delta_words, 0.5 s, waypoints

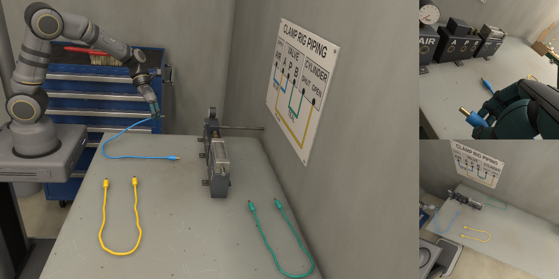R -157 487 1027, 20 98 2, 37 -6 -93, 9, tips 13 28 104, 20 50 105, 5 49 106. Base. Camera 571, 4 48 87, 100 -9 0

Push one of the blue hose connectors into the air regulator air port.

R right 65 down 19 near 6 cw 16 tipleft 1 close 9t501513496i499494498m499494497
